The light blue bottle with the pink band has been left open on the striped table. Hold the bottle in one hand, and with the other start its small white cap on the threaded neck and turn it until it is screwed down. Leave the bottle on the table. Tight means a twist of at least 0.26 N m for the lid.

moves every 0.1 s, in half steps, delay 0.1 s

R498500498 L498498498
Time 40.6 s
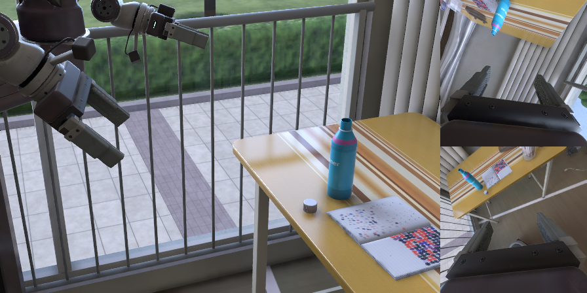C527 R459599456566573516504517402094e389496455 L489601583594533493499524597094e434513590

L500500500
L500506508501496504500
L503518523502492511500
L506530538502486517500
R500498500e502500500 L506540555503478521500e517500487
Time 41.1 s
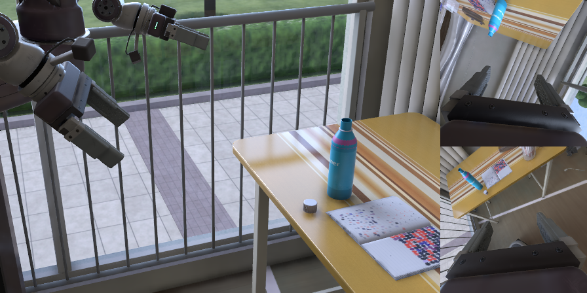C527 R459599456566573516504517402094e389496455 L489603585593536496495524597094e435513590

L506546571504470528500e520498482
L504548583501464531500
L502546591499456533500
L500542592495448530500
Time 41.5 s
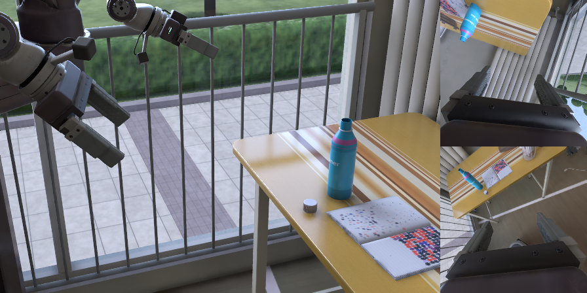C527 R459599456566573516504517402094e389496455 L491613600584553514472519594094e440513588

L499534588490440526500
L500526574483434523500
L505518552474428517500
L513512523465426509500
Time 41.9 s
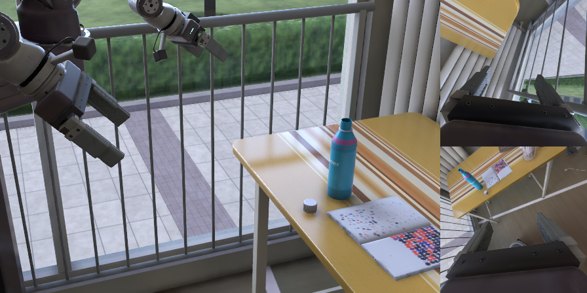C527 R459599456566573516504517402094e389496455 L491621618560569539434516573094e449513584

L528508492457428501500
L549506458450430493500
L568502425442434485500
L577502396433436477500
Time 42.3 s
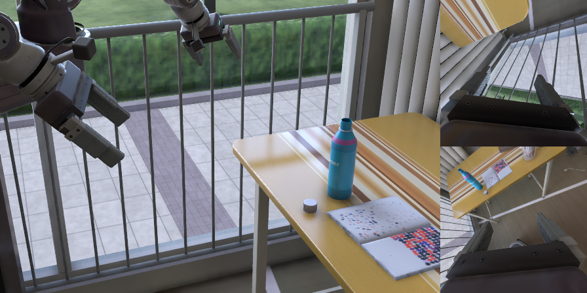C527 R459599456566573516504517402094e389496455 L498624618536584541407529522094e458511577

L578500380430438474500
L576498372428440475500
L586494355420440474500e561486485
L591488340412440472500e545498473
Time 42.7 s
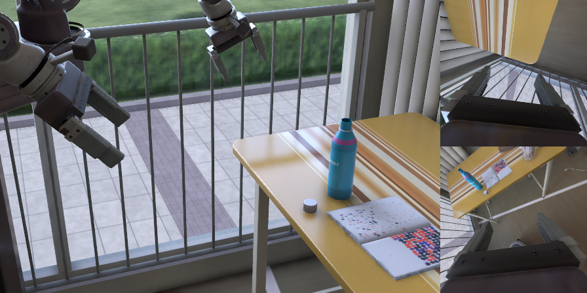C527 R459599456566573516504517402094e389496455 L513624598537591518415541468094e467508571

L594474339410446472500
Re496504501 L583464361421458476500e403598412
L570456399437470480500
Re493506503 L560446407436476485500e519500463
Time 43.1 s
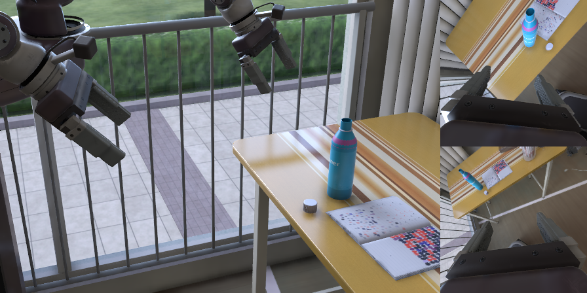C527 R460599456566573516504517402094e390496455 L531620571553584491442528423094e475508565

L556448426441484491500e525498469
Re498504502 L540468458451496501500e520508482
L525476479459502509500e512504492
Re496502501 L514484493464508514500e508504500
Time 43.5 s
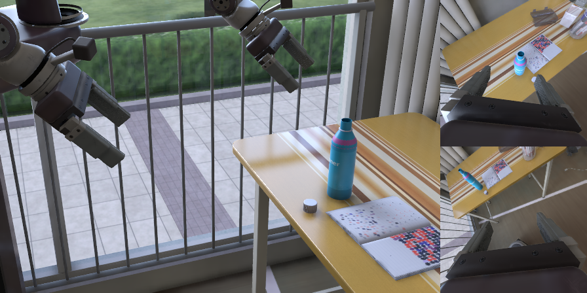C527 R460599456566573516504518402094e390496455 L541612555570569483461517410094e482505560

Le498506500
Le492508498
R496496499 L509488504471510518500e492504498
Re500500500 Le502502502
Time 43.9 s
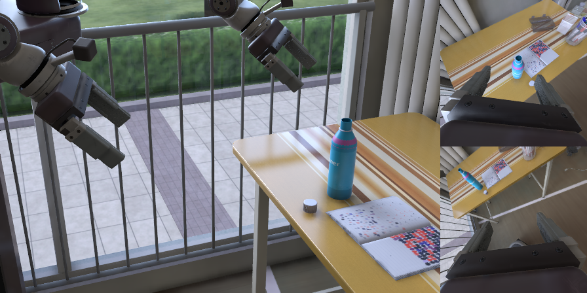C527 R459599456566573516504517402094e389496455 L541611554571567481462515409094e484505560

L507492504e498504500
Le492506498
Le493502496
Le493502496
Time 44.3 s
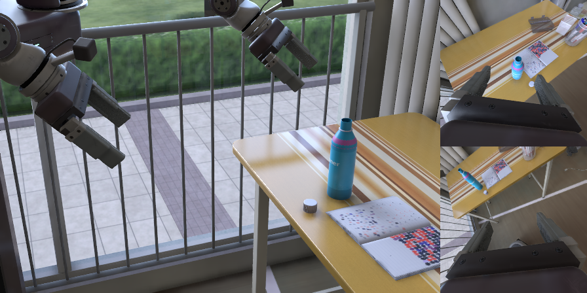C527 R459599456566573516504517402094e389496455 L542611554572567480462514409094e485505560

L498498500500500500500
L498498502
L499502512506498501500
L504508528512494503500
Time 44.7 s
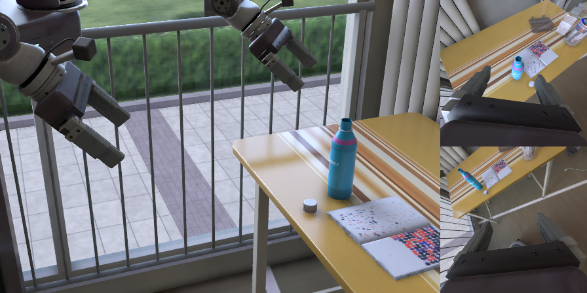C527 R459599456566573516504517402094e389496455 L542611554572567481462515409094e485505560

L507514543518490504500
L506522557525486508500
L499528567530484513500
L492532572531482517500
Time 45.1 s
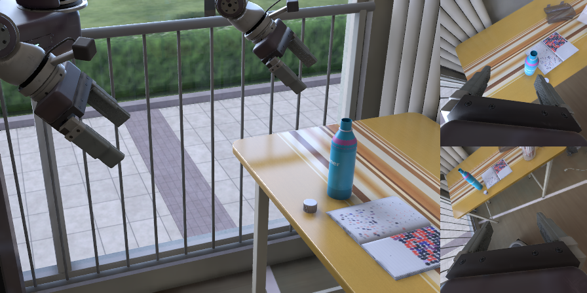C527 R459599456566573516504517402094e389496455 L544616564569572497468527409094e486507561

L484538572530482523500
L473544564524482528500e503526497
Re500500500 L464546549517484533500e499528494
L457548527506486536500e497530493
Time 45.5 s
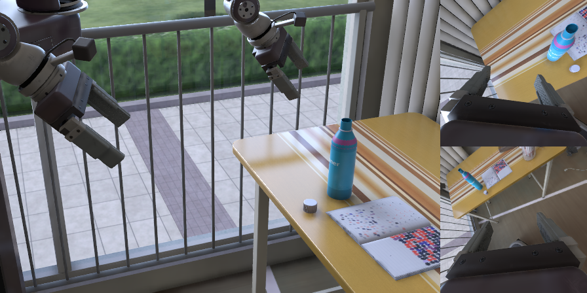C527 R459599456566573516504517402094e389497455 L540625579554582519472539412094e487511561

Re504498499 L460546503496490534500e497528493
L466546478485494529500e495532493
Re485510505 L478540454477500521500e505526495
Re506496499 L494530437469504509500e489532493
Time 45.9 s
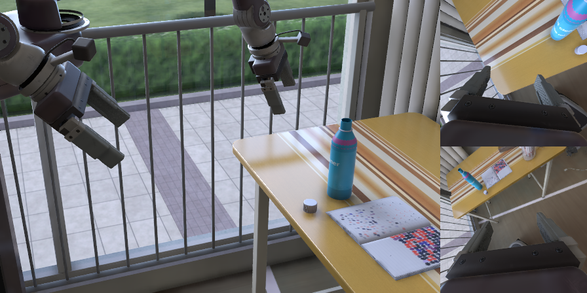C527 R459599456566573516504517402094e389497455 L533636578533593516469527409094e486518560

L510518428465508500500e510520500
Re509498498 L528510420462512487500e473540494
L554494416460514470500e515516507
Re496506501 L563484420463512463500e456550486
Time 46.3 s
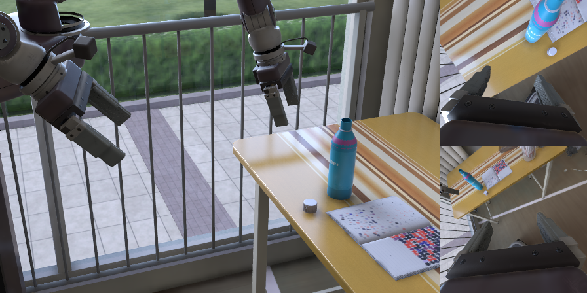C527 R459600456566574516504517402094e390496455 L535640563532594493464505407094e487521559

L566462445474510461500e509508504
Re496506501 L549468456479508465500e435554481
L547458472485504466500e505502503
Re496506501 L533470479490502473500e421558476
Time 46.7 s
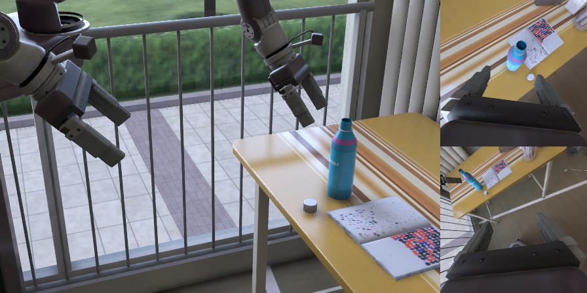C527 R459600456566573516504517402094e390496455 L549634551555580473459498409094e489524559

L527468490493502478500e505500503
Re496506501 L510486492495502487500e417560477
Le503498503
Re496506501 Le416558473
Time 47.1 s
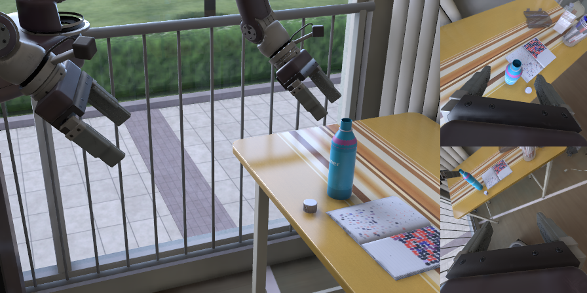C527 R459600456566573516504517402094e390496455 L555629549564570469457500410094e489524559

Le416552473
Le412560472
Le410556472
L498498500e410556472
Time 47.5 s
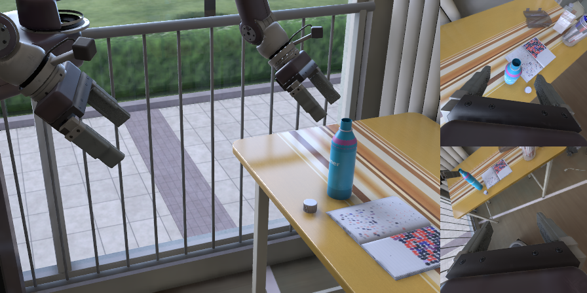C527 R459599456566573516504517402094e389496455 L554628549565570469457500410094e489524559

hold
hold
L508516494500500498482
L522536486
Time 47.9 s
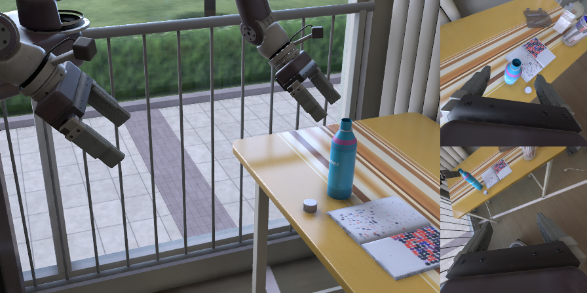C527 R459599456566573516504517402094e389496455 L555629549565570469457500410089e489525559

L533556481
L538566476500498500500
L536564477
L531556480
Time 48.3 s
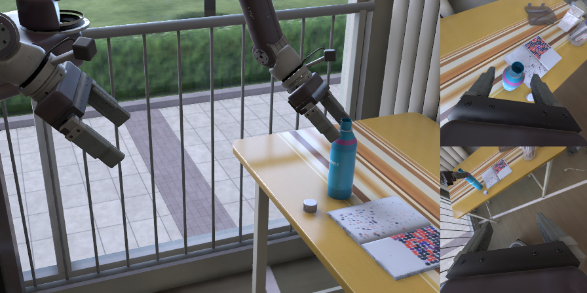C527 R459599456566573516504517402094e389496455 L562642544565570469458500409076e493537556

L524542485
L515528489
L508512494
hold
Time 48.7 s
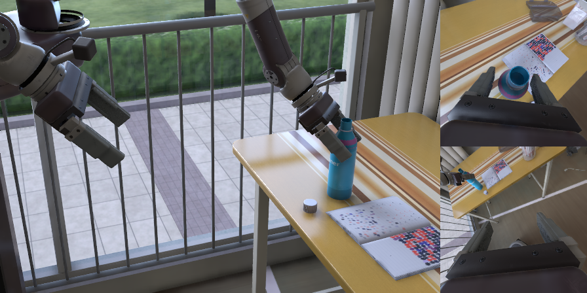C527 R459599456566573516504517402094e389496455 L567650542565570470458500409076e495549553

hold
hold
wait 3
L496494501
L494494501
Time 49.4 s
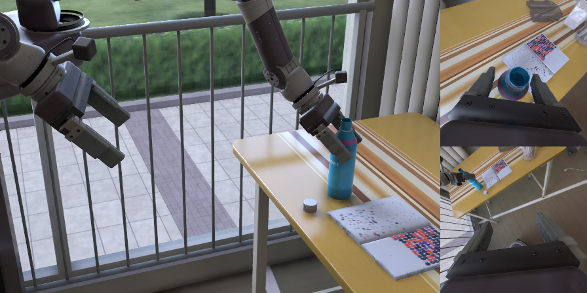C527 R459599456566573516504517402094e389496455 L568650542565570470458500409076e495550553

hold
hold
hold
L498498500500500500471
hold
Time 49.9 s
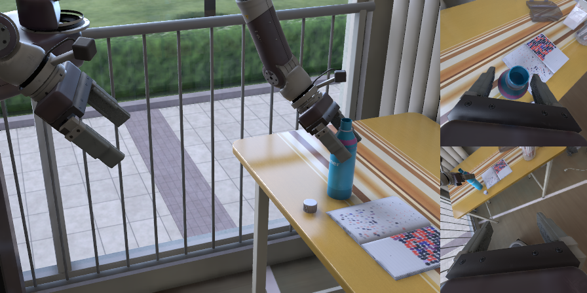C527 R459599456566573516504517402094e389496455 L567650542565570470458500409076e495549553

hold
hold
hold
L498496500500500498492
hold
